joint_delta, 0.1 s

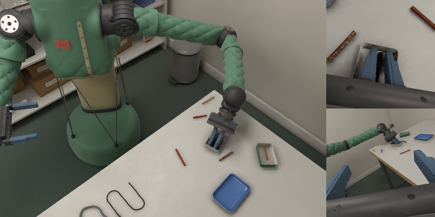R joints 41 21 -14 117 -71 76 -24, 655 -51 260, -14 99 -7, 99 13 -10, 110. L joints -16 73 21 114 -86 58 -26, 667 563 18, 56 -45 -70, -63 -78 0, 14. Torso joints 509. Camera 1217 294 949, -63 8 -77, 12 99 0

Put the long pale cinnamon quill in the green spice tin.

L503505515504506514509500
